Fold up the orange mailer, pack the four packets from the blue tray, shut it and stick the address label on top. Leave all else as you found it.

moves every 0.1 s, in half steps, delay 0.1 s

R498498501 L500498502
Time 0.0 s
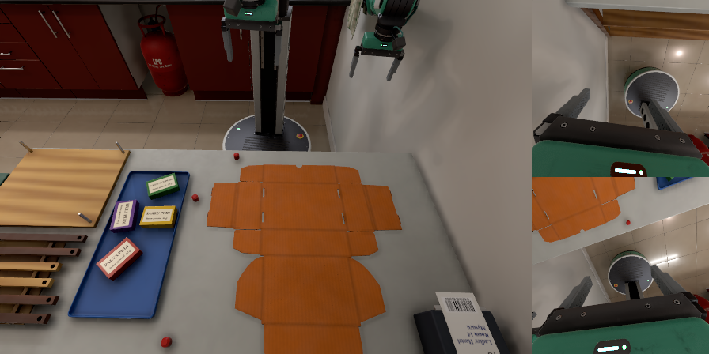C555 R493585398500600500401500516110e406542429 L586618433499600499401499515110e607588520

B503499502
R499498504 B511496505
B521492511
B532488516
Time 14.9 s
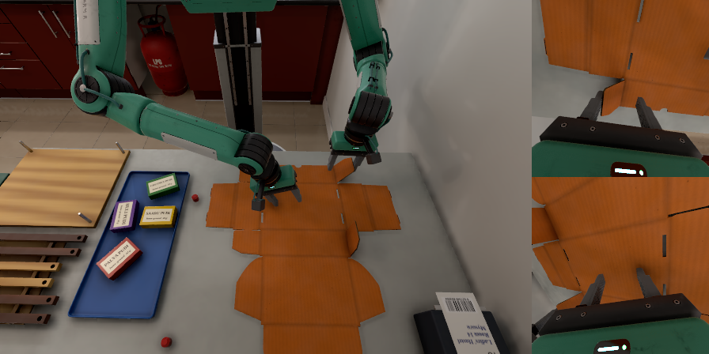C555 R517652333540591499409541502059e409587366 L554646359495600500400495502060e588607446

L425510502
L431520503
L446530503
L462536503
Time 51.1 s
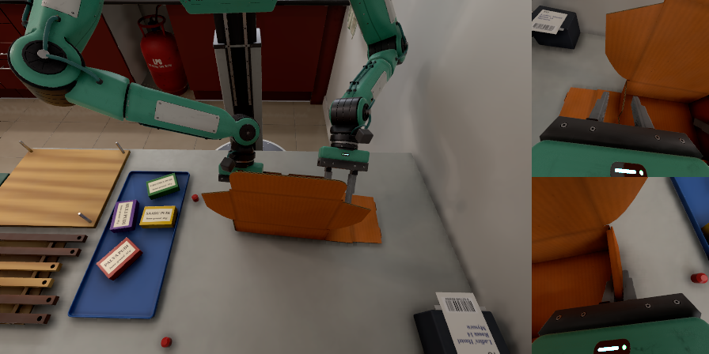C555 R482651326493582443401500511009e404562350 L542631320486563424401495513042e598600442

R433500471500508500500 L453498457537514507500
R437502473500506500500 L460496461542514507500
R444504477500506500500 L470492465548514506500
R452504479 L479486470554514508500
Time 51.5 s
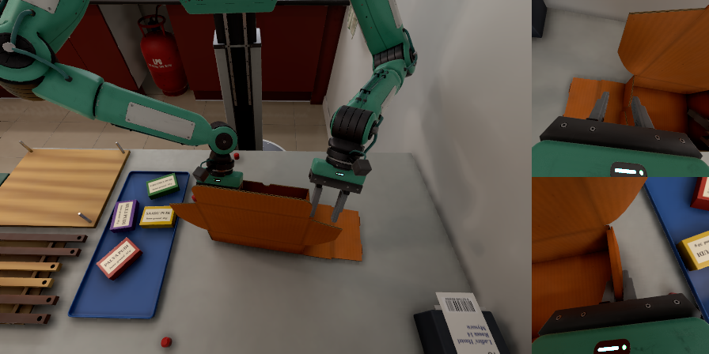C555 R468652319491582444401500516009e393559351 L533631310477581446403486520042e595597419

R461504484498504501500 L493484478558512509500
R475506492 L517486490562512510500
R490508498 L542490498559510513500
L567512497542508521500
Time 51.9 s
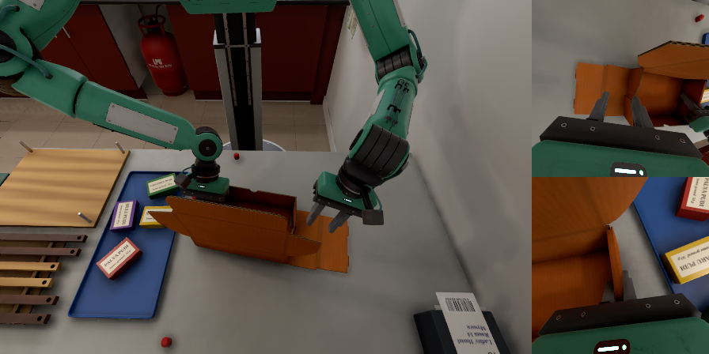C555 R461652316490583445402500519009e387558352 L532628305468594487407471521042e588589397

L583540492524504529500
L594556489514502533500
R498506500496500501500 L590556486508500533500
L578550487503498528500
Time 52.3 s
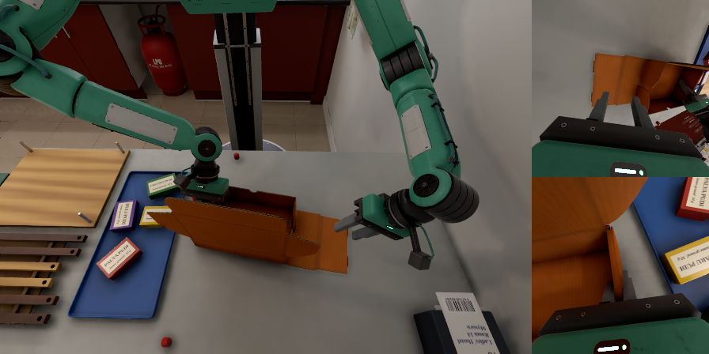C555 R461652316490583445402500519009e387558352 L549635303450586510416449516042e587584390

L558540492503498519500
L530522497501500511500
L508506500
hold
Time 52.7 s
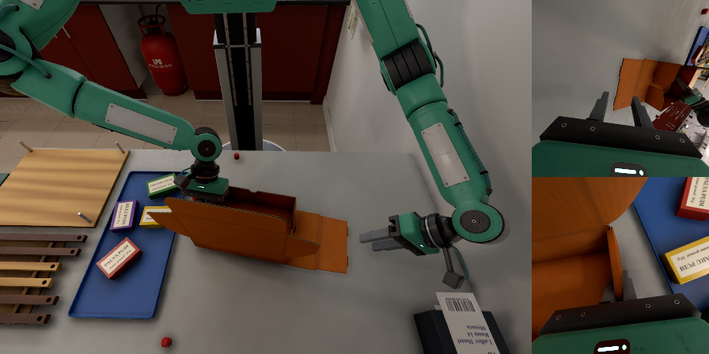C555 R461652316490583446402500519009e387558352 L561644300436576512425435514042e584581384

hold
hold
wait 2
L498500501
hold
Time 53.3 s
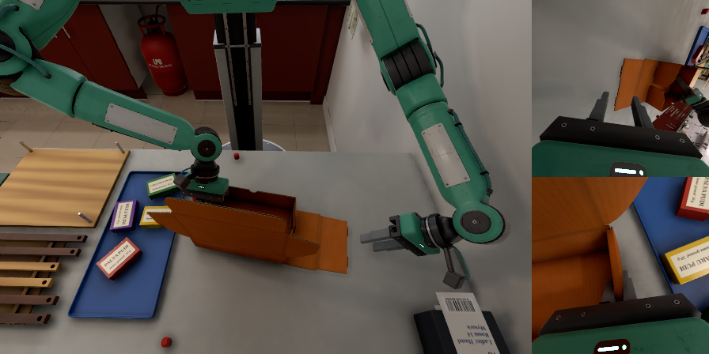C555 R461652316490583446402500519009e387558352 L562644300437576512425435514042e585581384

hold
hold
R496506501492500492500 L498496508
R496506501490500481500 L498496514
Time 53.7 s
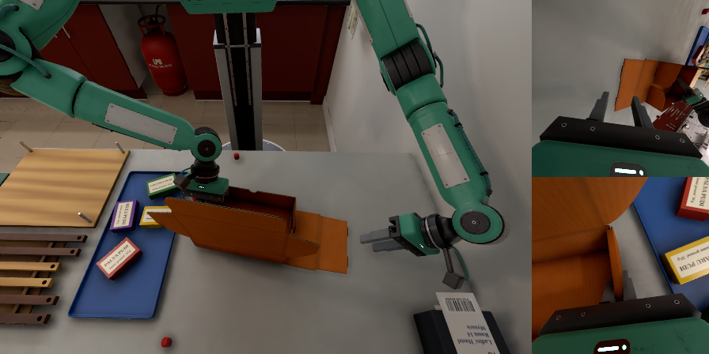C555 R461652316490583446402501519009e387558352 L562644300437576512425436514042e584581384

R496506501490500475500 L498498514500502500500
R496506501490500475500
R498506501490500481500e484500506
R496506501491500487500e505476487 L496498501
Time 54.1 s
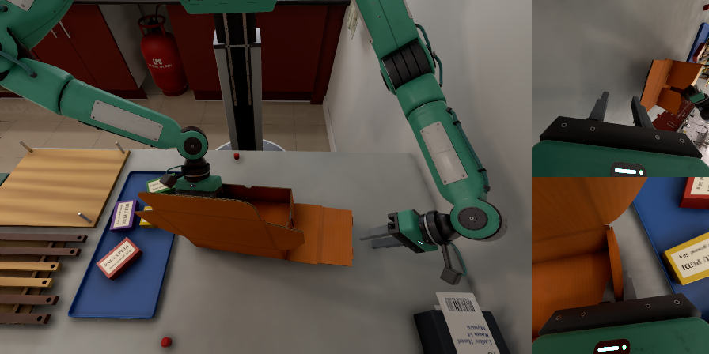C555 R460652316505582442404520520009e379559355 L562644302437576512425436515042e586582386

R498508501493500494500 L483498504
L467498508
L458498510
L458498510
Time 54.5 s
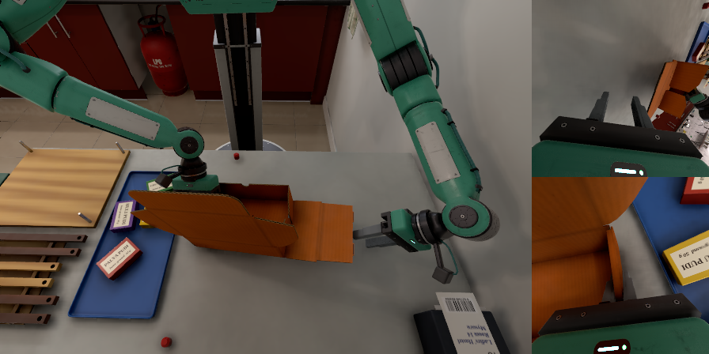C555 R460652316509581442405524519009e378555353 L557644303437576512425435515042e585583387

R500508500498500510500 L472500505
R500508500499500520500 L486502505
R502508500500500525500e548494481 L489502503
R502508500498500522500e550496482 L480500505
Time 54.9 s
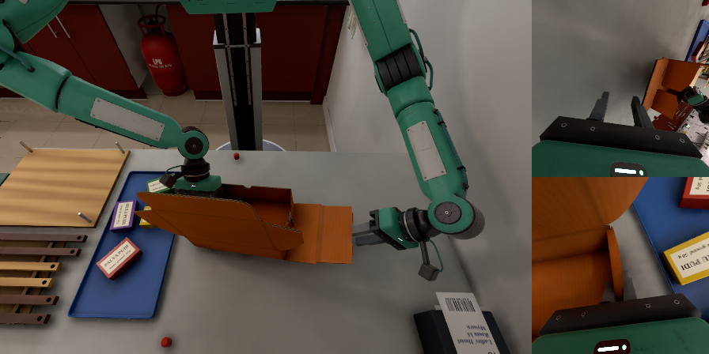C555 R460652316502582443403515520009e382554352 L552644304437576512425435515042e584586389

R502508500498498522500e545500487 L463486507
R500508500499498520500 L448472511
R500508500 L441464512
L439464513
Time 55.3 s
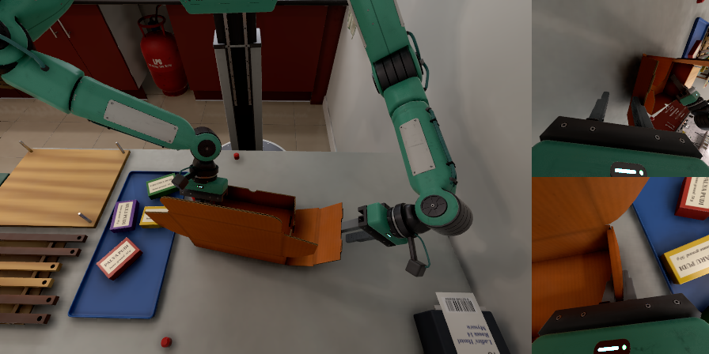C555 R460652316490583446402501520009e390552349 L544641305437576512425435515042e584588391

L435472512e493508504
L433482512
L435490512
L434498514
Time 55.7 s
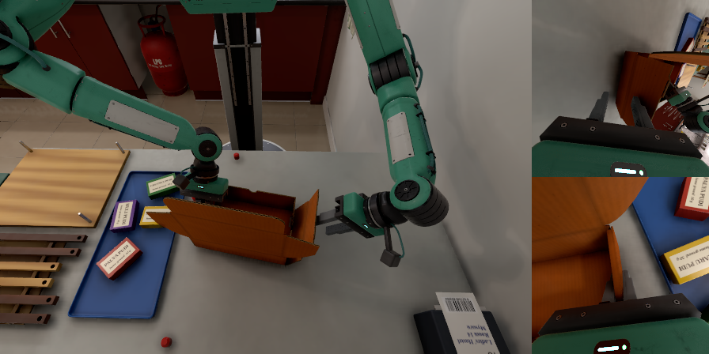C555 R460652316490583446402501520009e391552348 L531635308437576512425435515042e583590393

L434506514
L437514513500500498500
L448522511499500496500
L461526509498500491500
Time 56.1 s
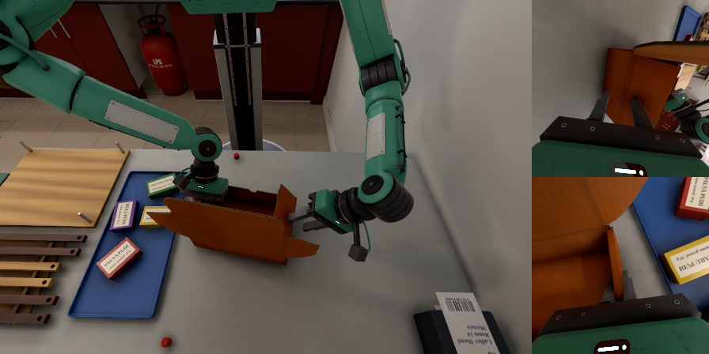C555 R460652316490583446402501520009e391552348 L518637310437577512425436515041e578594394

L473522508495500480500
L484520504493500469500
L493518502492500465500
L498518501493500463500
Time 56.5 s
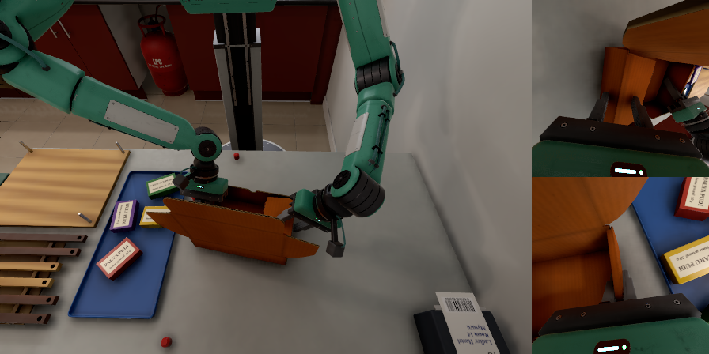C555 R460652316490583446402501520009e391552348 L513641311450586509416449517042e575595394

L500518500493500463500
L500520500495500464500
L500520502495500464500
L500520502493500463500
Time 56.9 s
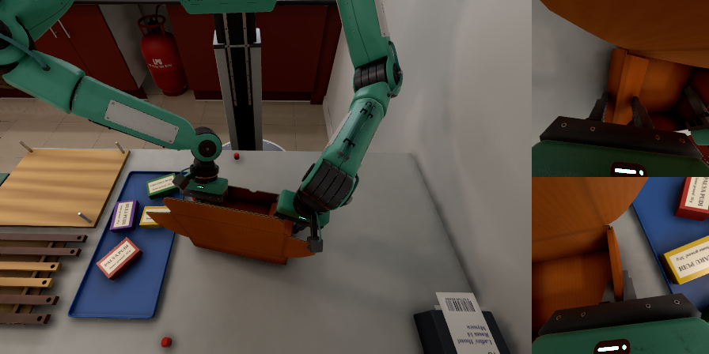C555 R460652316490583446402501520009e391552348 L512645311474596505405473519042e573593391

L501520502493500463500
L504518501494500466500
L504512499495500478500
L502504500498500491500
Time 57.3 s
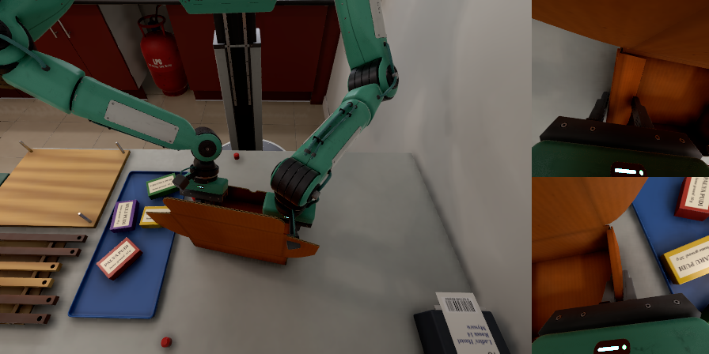C555 R460652316490583446402501520009e391552348 L512649312498600500402498520042e569592387

hold
hold
L517500498500500498460
L530500495500500498460
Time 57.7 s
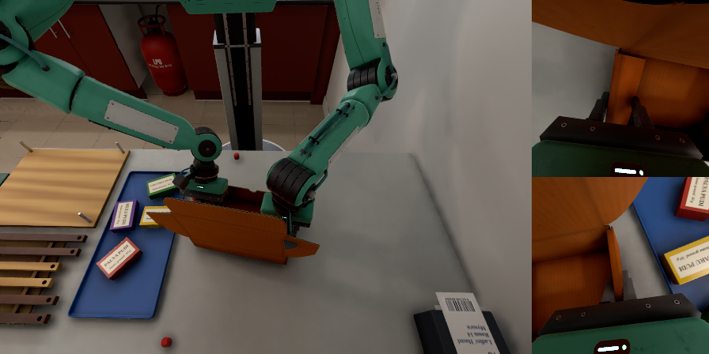C555 R460652316490583446402501519009e391552348 L512649312500600500402500520043e569592387

R500506500495500503500 L526498496500500500460
hold
L511500499500500502500
L504500499500500506500
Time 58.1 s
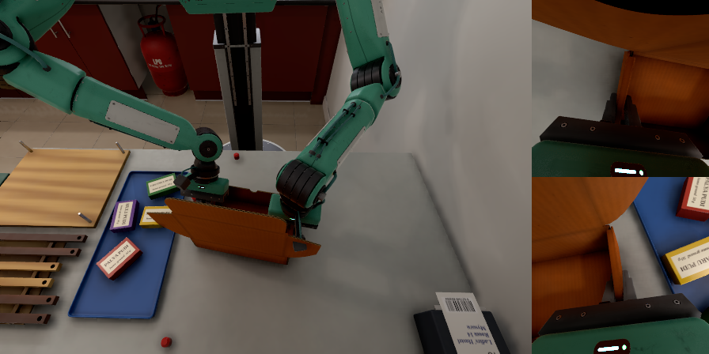C555 R461652316490583446402500519009e391552348 L516649311498600500402498519010e571592387

L502500500501500511500
L502498500502500515500
L502498500503500513500
hold
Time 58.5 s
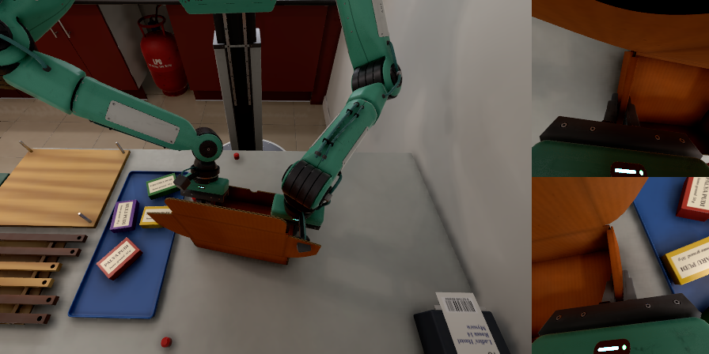C555 R461652316490583446402500519009e391552348 L516649311493600501402493519011e572592388

L502500500500500502500
L502500500499500498500
L502500500499500496500
L502502500498500493500
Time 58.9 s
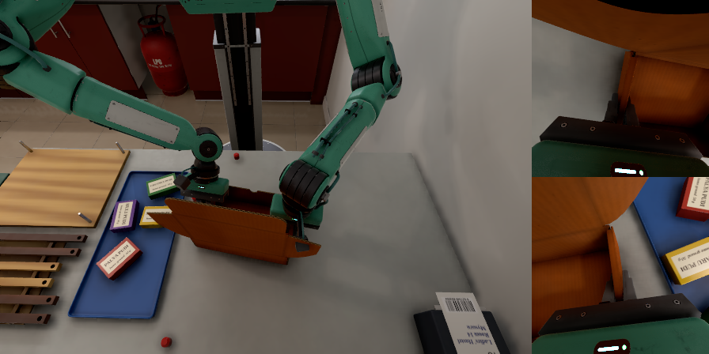C555 R461652316490583446402500519009e391552348 L516649311497600501402497519009e571592388

hold
L501502502499500498500
hold
hold
L500508498483500502500
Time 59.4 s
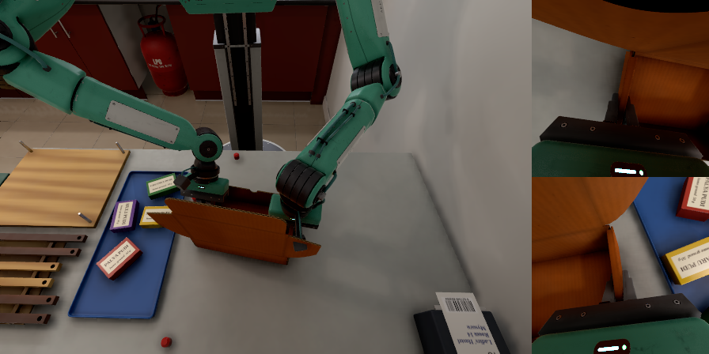C555 R461652316490583446402500519009e391552348 L516649311499600500402499519008e571591387

L499512496468500504500
L500518494459500508500e538520547
L500520494457500508500
L501524496457500508500
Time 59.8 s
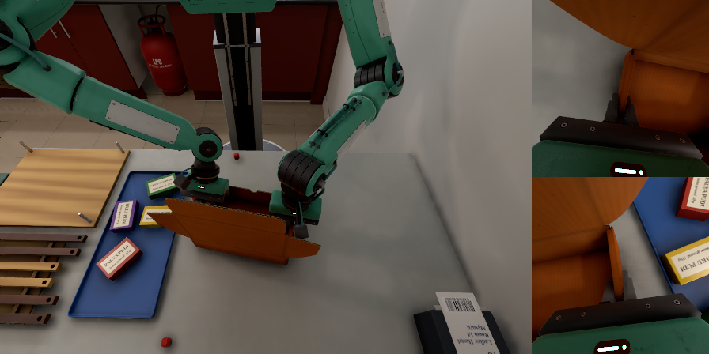C555 R461652316490583446402500519009e391552348 L516649309496598482402500520009e576594393

L500528498459500506500
L500534500459500506500
L501538502461500507500
L502540507474500504500
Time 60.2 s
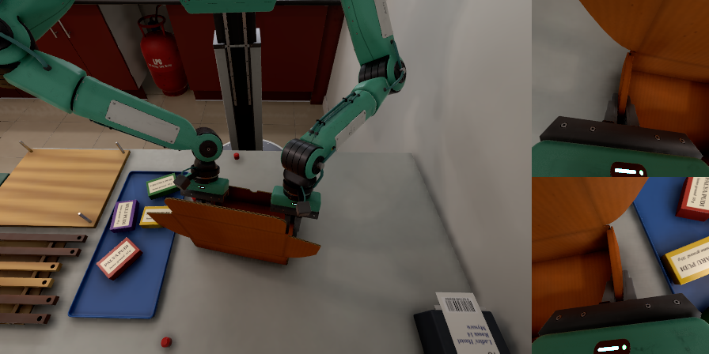C555 R461652316490583446402500519009e391552348 L515650307491588454402500519010e581598403

L504542509489500501500
L504540509
L504538509498500500500
hold
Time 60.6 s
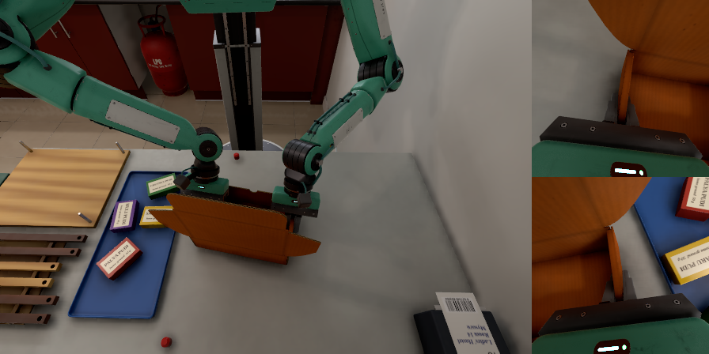C555 R461652316490583446402500519009e391552348 L515651306489582444402500519009e582600408

L504538509
hold
hold
hold
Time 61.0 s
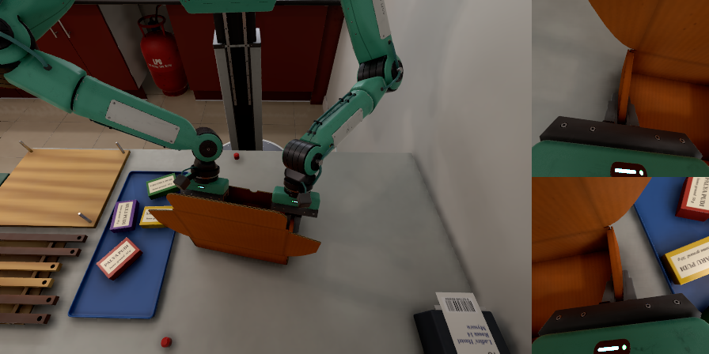C555 R461652316490583446402500519009e391552348 L515652306489582444402500519009e582600408

R498504510496502501540 L504522509498500500526
R499494518498502501540 L504502509500500498500
R501466521509500498540 L506472510511500497500
R500434516524500496529 L504436507519500497500
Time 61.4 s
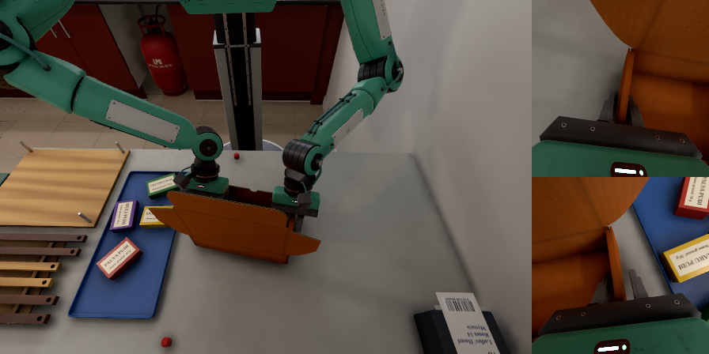C555 R460652317489583446402500520045e391552348 L516652307489583446402500520032e583600408

R498426516539500493500 L503428511533500494500e498462442
R497440518550500490500 L502442515546498491500e485460428
R496446517554500489500 L503448513552498491500
R491448520552500489500 L509448515551500493500
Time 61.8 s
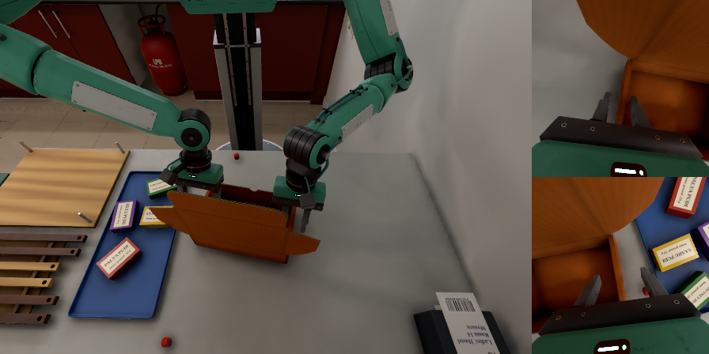C555 R460639321493595470402499520074e384540347 L517640309494594466402501519035e583593397

R462456529540500490500 L527446517544502499500
R429472542524502494500 L550448521534502505500
R410484545511506497500 L578450524520500511500
R411492539502514500500 L599456525510500519500
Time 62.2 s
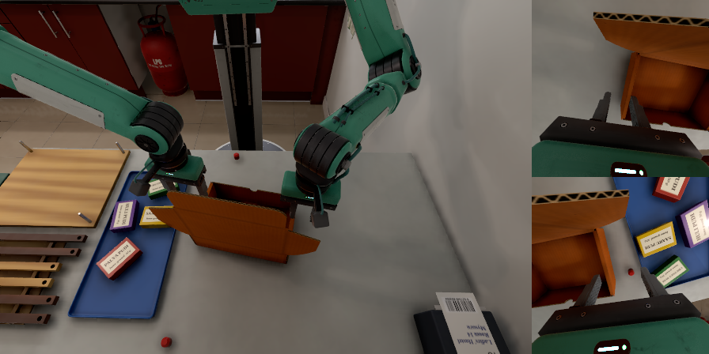C555 R452630326500600499402500521074e371534351 L523629312496600498402496520035e582586388

R435500520500530502500 L609458524505500522500
R462506503502544500500 L604462520505500520500
R476512490502552500500e490506508 L567476511503500513500
R481512485500554502500 L520492503
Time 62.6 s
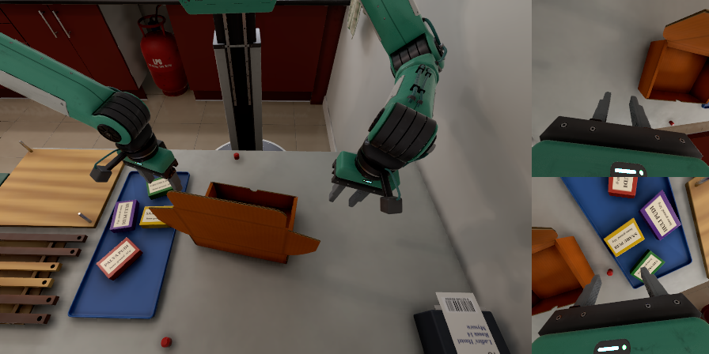C555 R437630331500600500409500541074e358533358 L546620317481598503404481519035e597582397

R484510483500556502500 L498498501
R483510485500558500500
R485510488500558500500
R487510486498556500500
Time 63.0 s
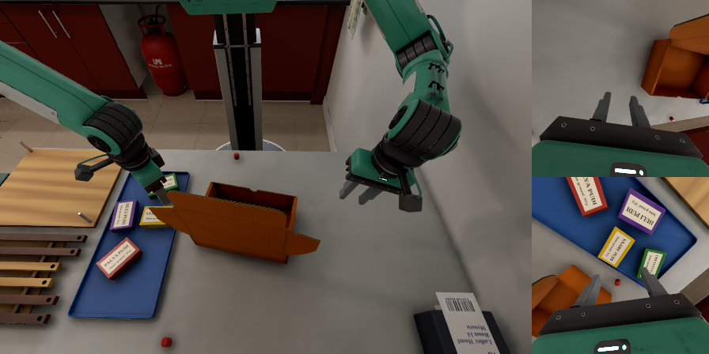C555 R433632327500600500433500574074e357535360 L548619317479598504404479519035e599582399

R487510484498556500500
R485510486500558500500
R483508485500556502500
R485510488500552502500e502506500
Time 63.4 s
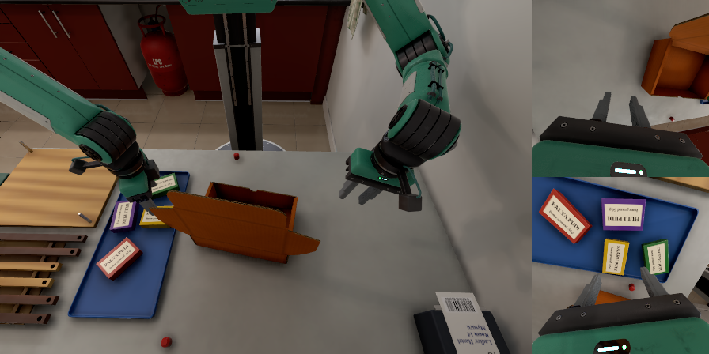C555 R430635324500600500471500596074e355538361 L548619317479598504404479519035e599582399

R491506494500532500500
R499500498
hold
hold
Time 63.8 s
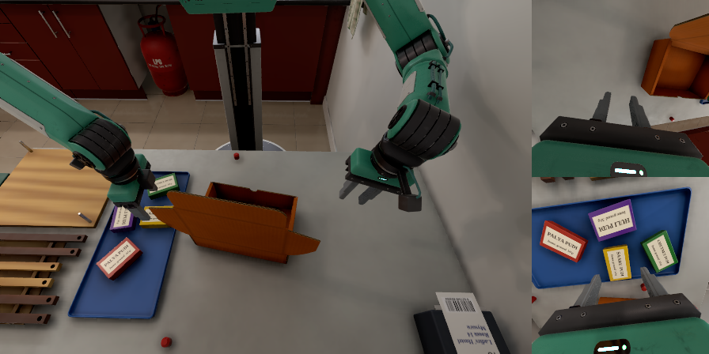C555 R428636322500600500495500600074e355539362 L548619317480598504404479519035e599581399

hold
hold
R499498504 L501498502
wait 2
R500498502
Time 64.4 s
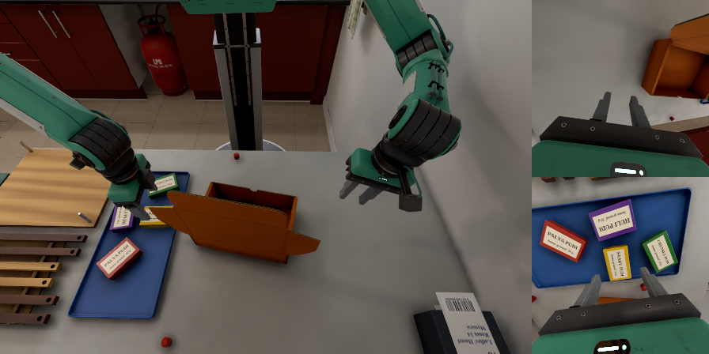C555 R428636322500600500495500600074e355539362 L548619317479598504404479519035e599581399

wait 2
R502542499500504500500
R503582495500506500500
R503586497
R502562499
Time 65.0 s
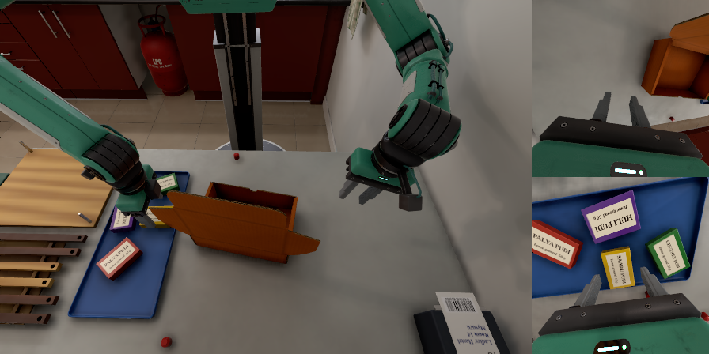C555 R429647321500600500497500600074e358544361 L548619317480598504404479519035e599581399

R500532502 L500498502
R499510504
hold
hold
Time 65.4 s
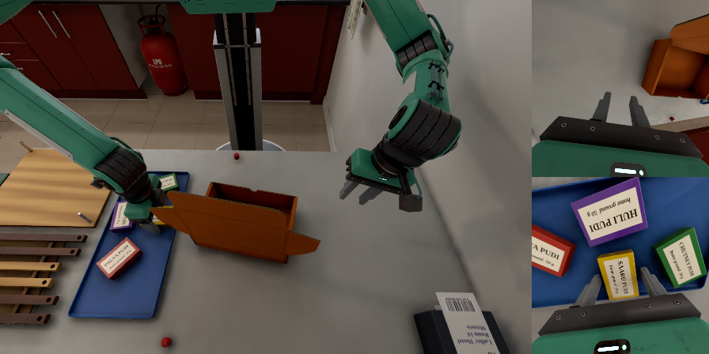C555 R429654321500600500497500600074e361549361 L548619317480598504404479519035e599581399

R500498502500500500478
hold
hold
hold
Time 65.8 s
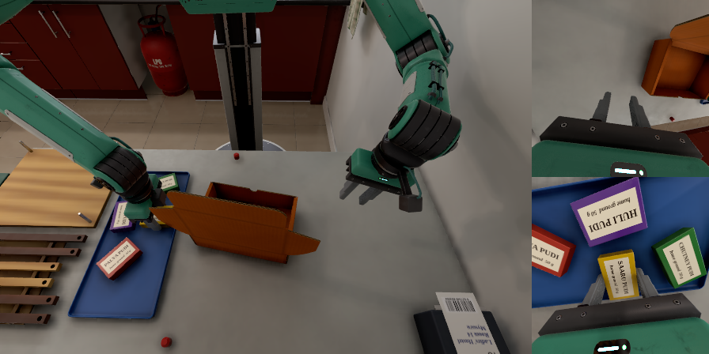C555 R429654321500600500497500600055e361549361 L548619317480598504404479519035e599581399

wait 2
R500490502
R500444502
R500400502500498500500e475446500
R503396505500488500500e478442498
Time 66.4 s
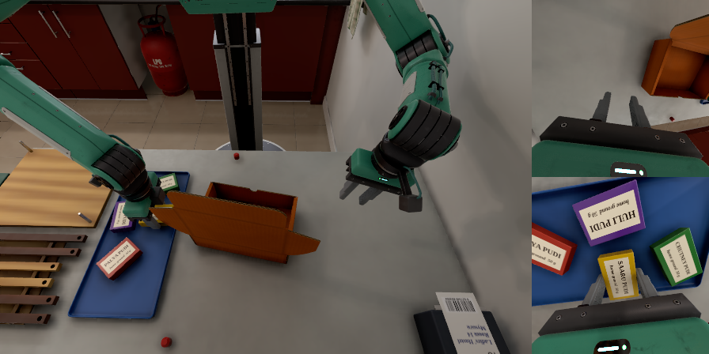C555 R429649321500600500497500600055e359546361 L548619317479598504404479519035e599581399

R506422510500476500500
R509452515500462500500
R510478519500452500500
R512490519500446500500
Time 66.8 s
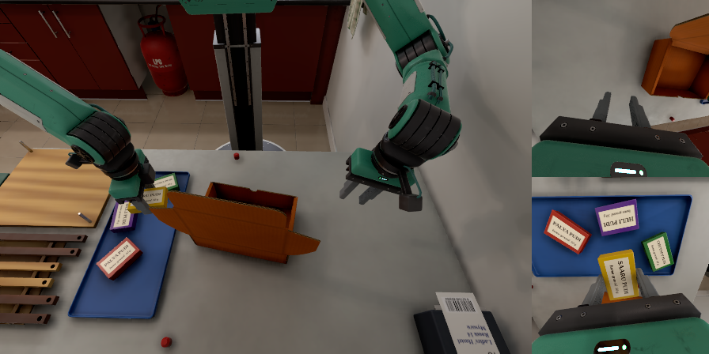C555 R430632322500600500481500598055e355537361 L548619317479598504404479519035e599582399

R512494519500446500500
R513494522500446500500
R513492522500446500500
R512492519500446500500e508488492
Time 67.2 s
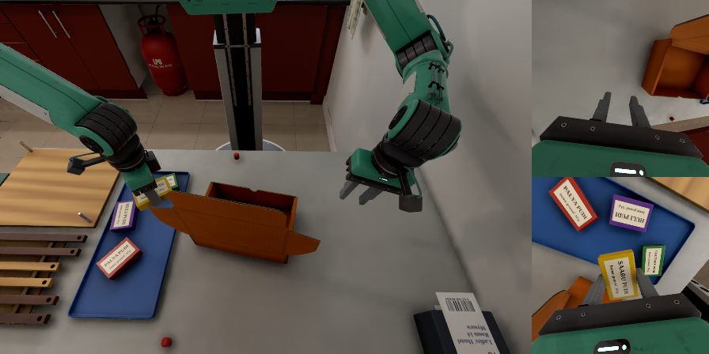C555 R432631326500600500443500582055e355535361 L548619317480598504404479519035e599582399

R511494521500444498500e508486492
R511494521500446498500
R513494520500446500500
R526492513500452500500
